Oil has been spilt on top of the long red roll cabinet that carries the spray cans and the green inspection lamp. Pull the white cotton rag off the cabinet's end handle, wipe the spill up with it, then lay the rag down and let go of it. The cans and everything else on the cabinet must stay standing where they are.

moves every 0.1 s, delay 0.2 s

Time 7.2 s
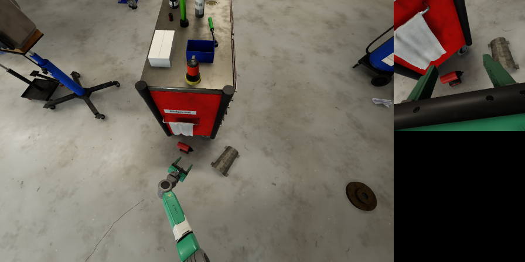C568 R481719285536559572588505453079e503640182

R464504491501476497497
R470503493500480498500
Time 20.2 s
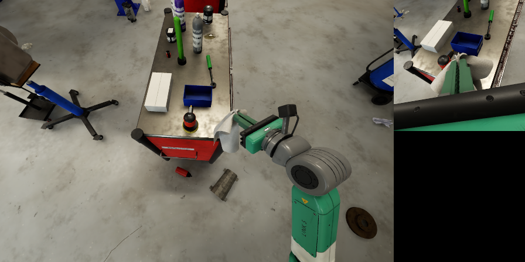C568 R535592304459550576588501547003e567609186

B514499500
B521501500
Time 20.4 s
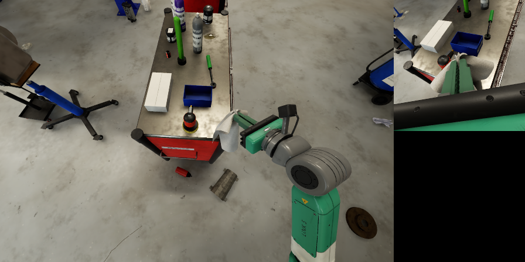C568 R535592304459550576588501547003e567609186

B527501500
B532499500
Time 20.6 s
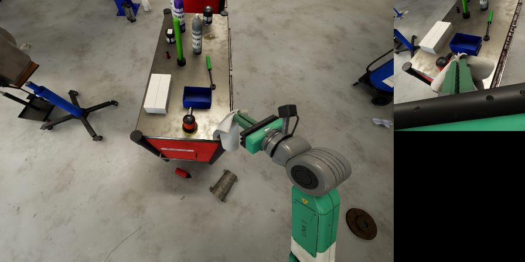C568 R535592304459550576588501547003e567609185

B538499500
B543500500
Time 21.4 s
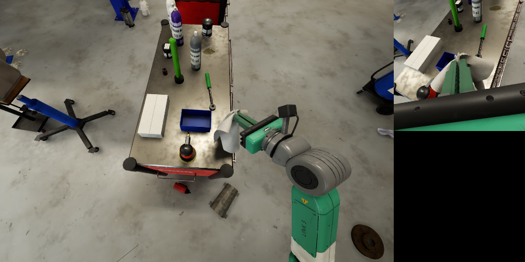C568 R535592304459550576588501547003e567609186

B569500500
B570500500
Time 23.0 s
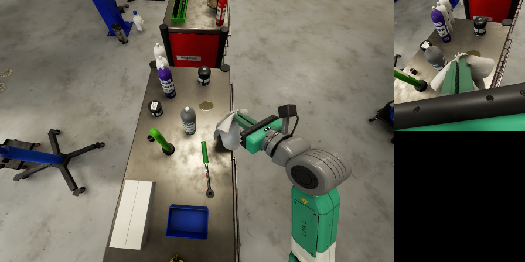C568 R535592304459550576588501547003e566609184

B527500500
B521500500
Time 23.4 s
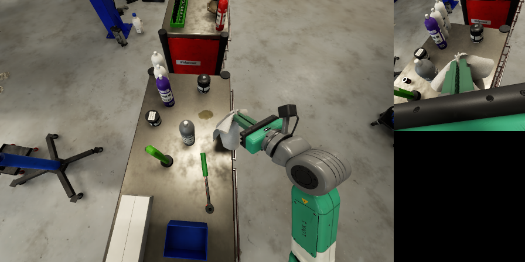C568 R535592304459550576588501547003e567609186

hold
hold
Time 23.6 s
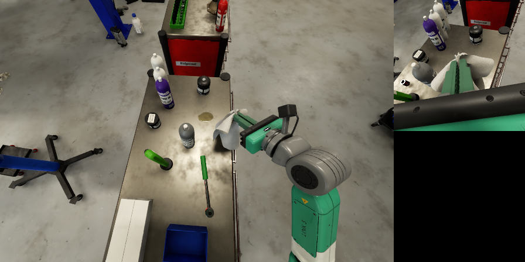C568 R535592304459550576588501547003e567609186

hold
hold
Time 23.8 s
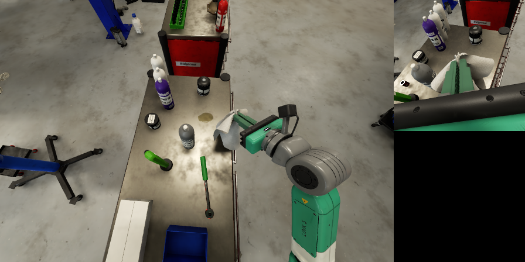C568 R535592304459550576588501547003e567609186

hold
hold
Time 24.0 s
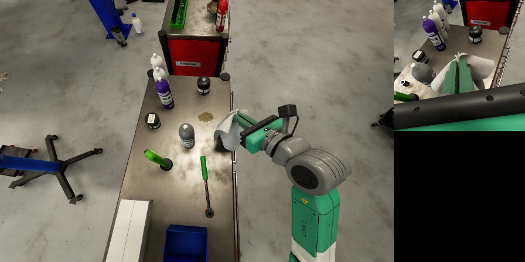C568 R535592304459550576588501547003e567609186

hold
hold
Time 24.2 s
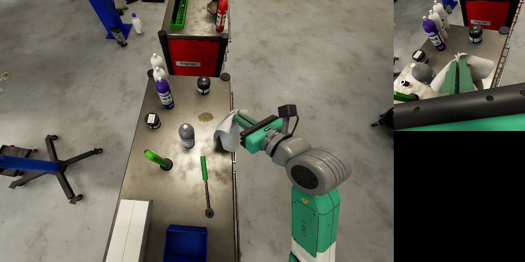C568 R535592304459550576588501547003e567609186

R495501511
R489502523499499499500
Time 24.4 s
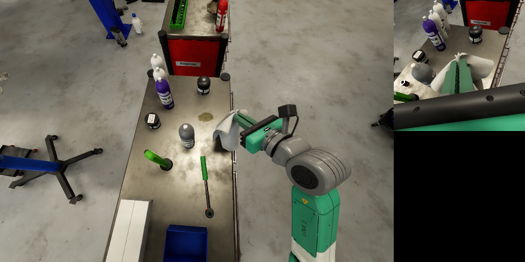C568 R535592304459550576588501547003e567609186

R484503535498498498500e508489536
R481505543498498498500e506487545
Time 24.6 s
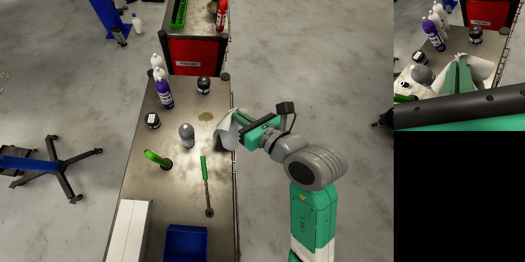C568 R534592307459550576588501547003e567608188

R477505549498498499500e503485549
R478506549498498498500e494491551
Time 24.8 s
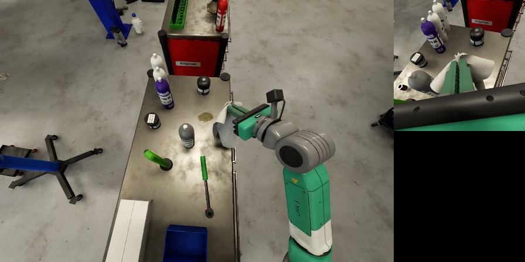C568 R529593318458553574587500549003e570604200

R479514547498498498500e484500548
R481524543498499498500e483502539
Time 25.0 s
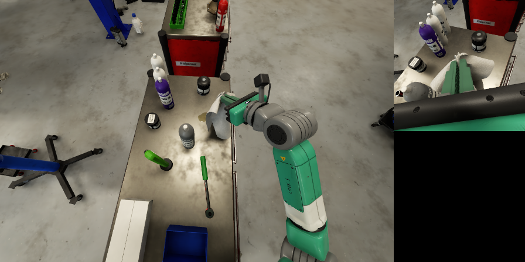C568 R524595328457555572586500551003e569602211

R488536532e485507522
R495547521500500499500e485515507
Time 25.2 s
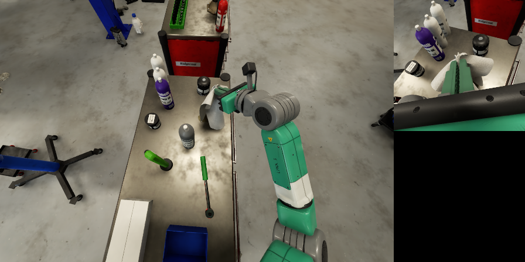C568 R521598336457556570585501552003e567602216

R501553509500500500500e484522495
R504555503
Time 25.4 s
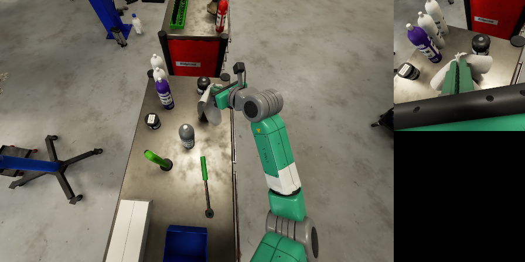C568 R519606342457557570585500552003e564603222

R506556500
R506556499
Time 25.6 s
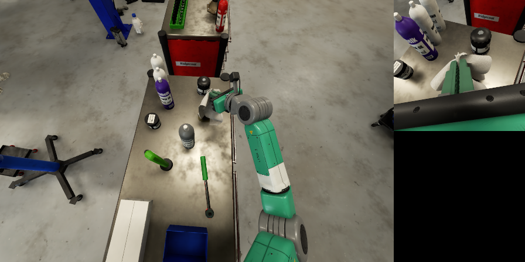C568 R520621344457557570585500552003e559609220

R506554499
R506551499
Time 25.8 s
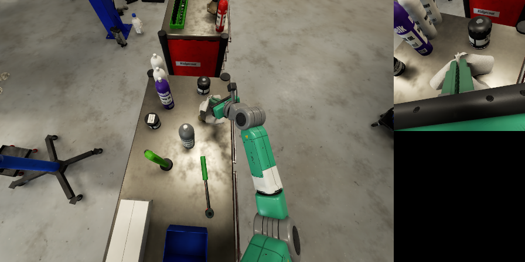C568 R521630344457557570585500552003e558611219

R504543499e489512496
R503533499e489510498
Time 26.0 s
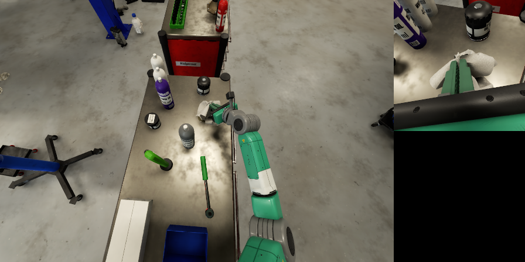C568 R522644343457557570585500552003e555615216

R501528500
R502525500
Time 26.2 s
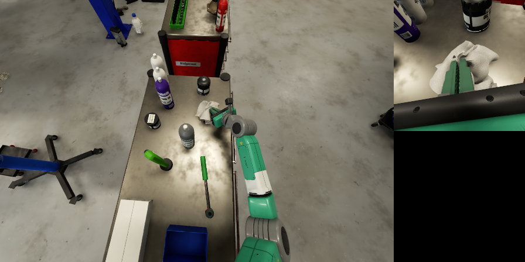C568 R523652343457557570585500552003e553618216

R501523500
R500518500
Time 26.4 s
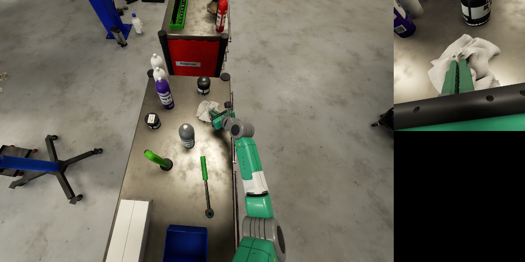C568 R523656343457557570585500552003e552618216

R500511500
hold
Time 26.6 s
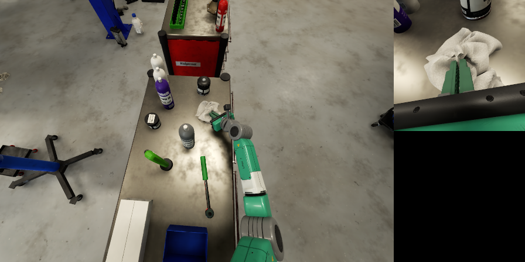C568 R523660343457557570585500552003e551619216

hold
hold
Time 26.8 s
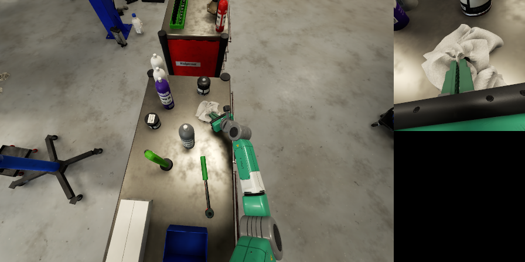C568 R523662343457557570585500552003e550620216

R497502504
R493503511
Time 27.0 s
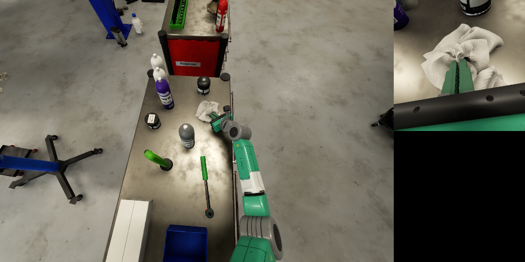C568 R523662343457557570585500552003e550620216

R486502515
R479502513
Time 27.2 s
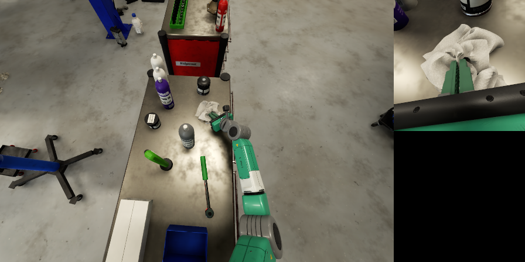C568 R522663344457557570585500552003e550619217

R474502507
R472502499
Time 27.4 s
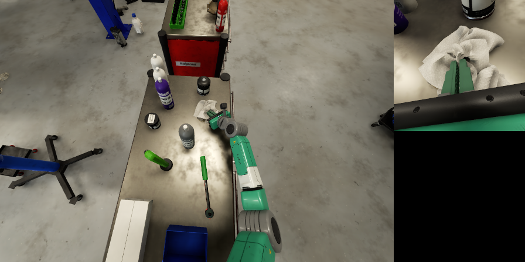C568 R518663348457557570585500552003e549618221

R476501492
R481501486
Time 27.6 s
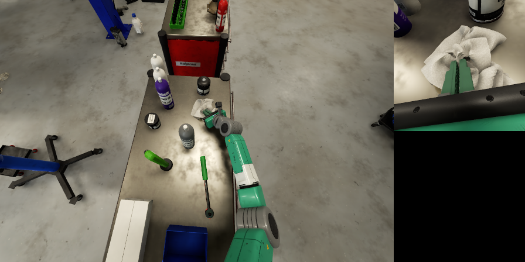C568 R513663349457557570585500552003e548618222

R491501483
R501502481
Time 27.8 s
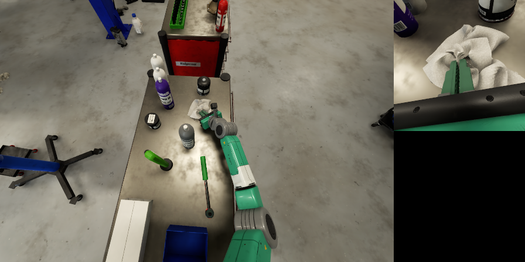C568 R509663347458557570585500552003e547620221

R512502483
R520501487
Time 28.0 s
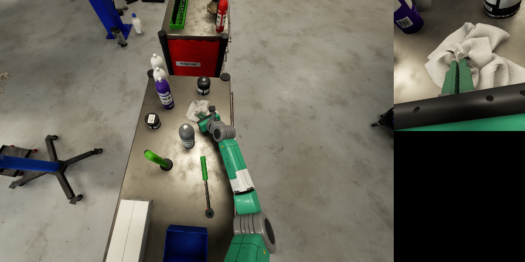C568 R508664342458557570586500552003e547622216

R526501493
R528501500
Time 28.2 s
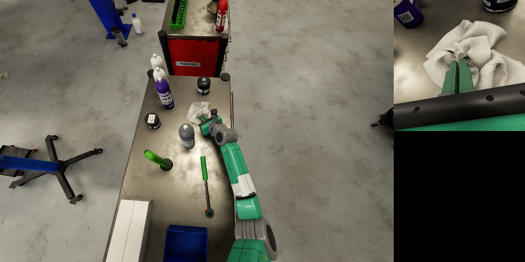C568 R510664340457557570585500552003e547623214

R524502507
R519501514
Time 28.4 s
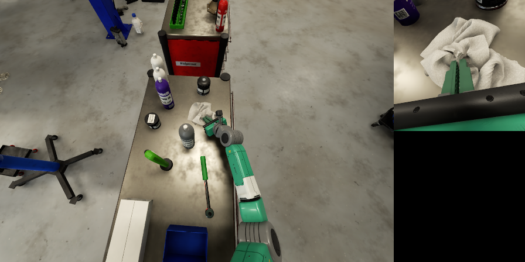C568 R517664339457557570585500552003e550621212

R509501517
R499501519
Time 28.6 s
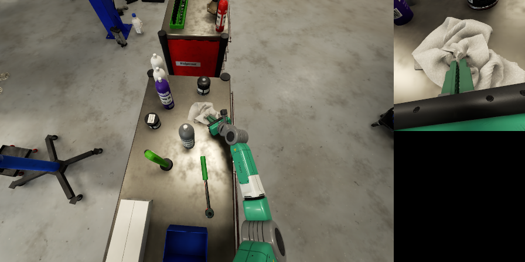C568 R521664340457557570585500552003e551620213

R488501517
R479501513
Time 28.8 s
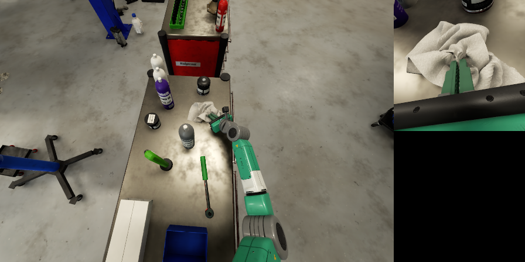C568 R522664345457557570585500552003e552617219

R474501507
R472501500
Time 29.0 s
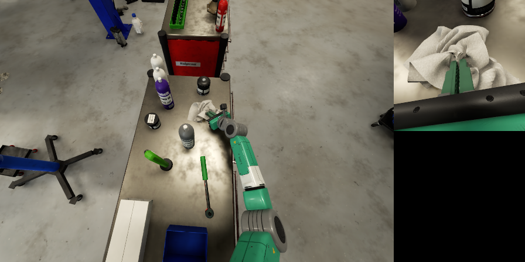C568 R519664348457557570585500552003e552616221

R475501492
R481502486
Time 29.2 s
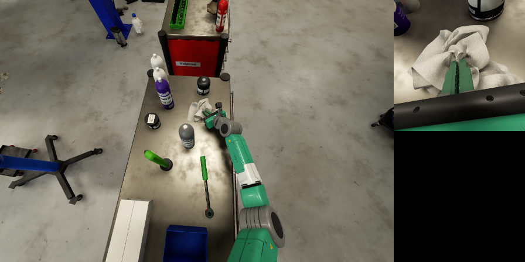C568 R512665349457557570585500552003e550617223

R491502483
R501501481
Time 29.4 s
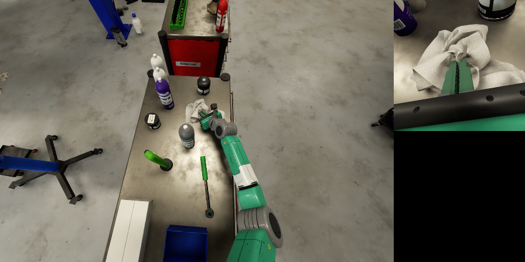C568 R509665347457557570585500552003e549617222

R511502482
R521502486
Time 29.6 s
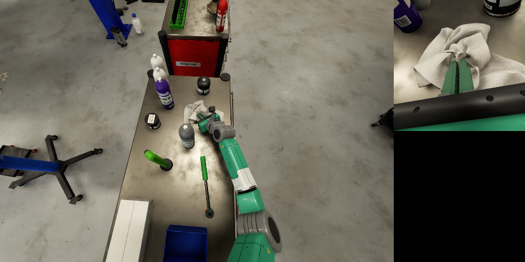C568 R507665343457557570585500552003e549619219

R527502493
R529502499
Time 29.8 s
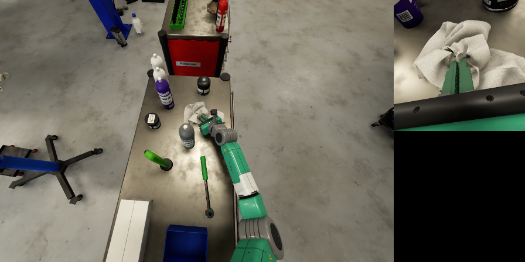C568 R510665340457557570585500552003e550620215

R525502506
R520502512
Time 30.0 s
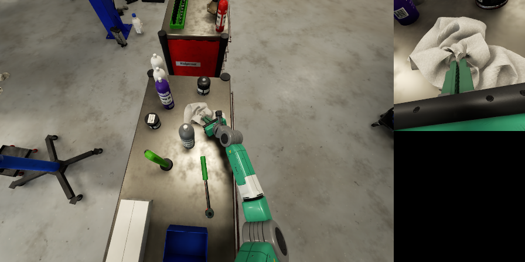C568 R517665339457557570585500552003e553618213

R511502517
R501502519
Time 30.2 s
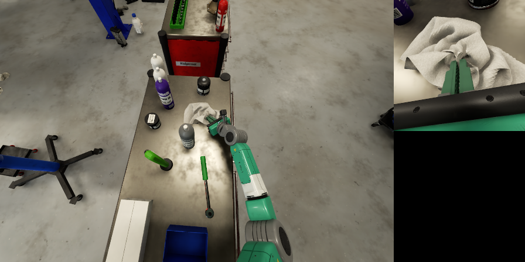C568 R520665340457557570585500552003e554617214

R490502517
R480502513
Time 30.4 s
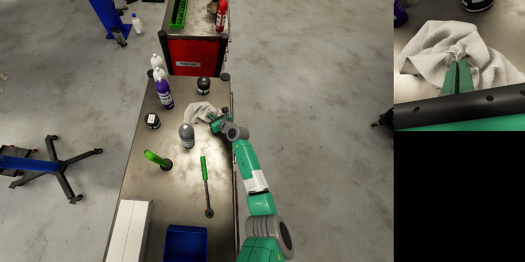C568 R522665345457557570585500552003e554615219

R474502507
R472502500
